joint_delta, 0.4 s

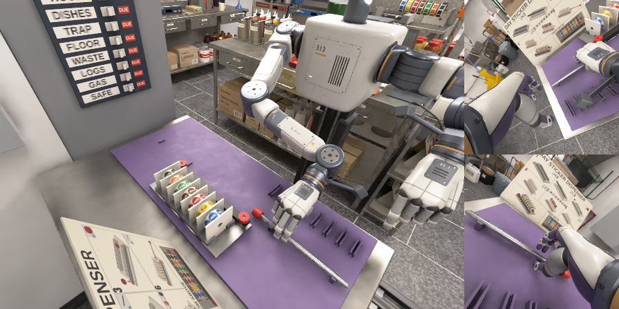R joints 67 -15 -93 67 7 -81 91, 598 210 38, 41 0 -91, 91 1 41, 26, tips 15 26 125, 24 67 126, 6 68 125, -10 40 66, -21 39 60. L joints 92 85 -84 123 71 -67 41, 486 370 184, 0 0 -100, -100 0 0, 46, tips 15 -5 125, 15 -88 125, 6 -44 74, -10 -40 66, -21 -39 59. Torso joints 721. Base. Camera 930 323 568, -55 -53 -65, -71 70 4

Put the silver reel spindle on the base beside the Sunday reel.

R498498499496498503502490t500506500i500495500m500496501r500499499l501500500 L500500500500500500500501t500500500i500500500m500500500r500500500l500500500 B500500500
